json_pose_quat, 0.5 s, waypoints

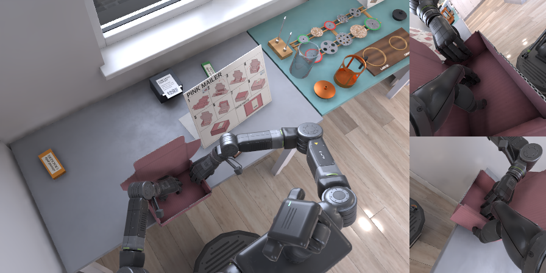R 417 -4 37, 1 10 -100, 3 99 10, 4, tips 16 40 122, 21 58 125, 4 59 123, -12 61 121, -28 62 109. L 438 137 18, 0 0 -100, 2 100 0, 48, tips 14 -16 124, 21 -78 126, 4 -79 125, -13 -80 121, -27 -82 109. Base. Camera 42 315 1428, 34 -29 -89, -56 -83 5
{"right": {"position": [0.417, -0.004, 0.037], "rotation": [0.003, 0.013, 0.999, 0.049], "gripper": 0.004, "thumb": [0.016, 0.040, 0.122], "index": [0.021, 0.058, 0.125], "middle": [0.004, 0.059, 0.123], "ring": [-0.012, 0.061, 0.121], "little": [-0.028, 0.062, 0.109]}, "left": {"position": [0.438, 0.137, 0.018], "rotation": [0.001, 0.012, 1.000, -0.002], "gripper": 0.048, "thumb": [0.014, -0.016, 0.124], "index": [0.021, -0.078, 0.126], "middle": [0.004, -0.079, 0.125], "ring": [-0.013, -0.080, 0.121], "little": [-0.027, -0.082, 0.109]}, "base": [0.000, 0.000, 0.000]}

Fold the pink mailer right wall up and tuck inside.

{"right": {"position": [0.418, -0.002, 0.031], "rotation": [0.003, 0.013, 1.000, -0.001], "gripper": 0.000, "thumb": [0.016, 0.068, 0.109], "index": [0.020, 0.039, 0.117], "middle": [0.005, 0.053, 0.121], "ring": [-0.012, 0.058, 0.120], "little": [-0.027, 0.061, 0.109]}, "left": {"position": [0.435, 0.138, 0.007], "rotation": [-0.003, 0.013, 1.000, -0.001], "gripper": 0.052, "thumb": [0.015, -0.014, 0.124], "index": [0.021, -0.080, 0.126], "middle": [0.003, -0.082, 0.125], "ring": [-0.013, -0.078, 0.121]}, "base": [0.000, 0.000, 0.001]}
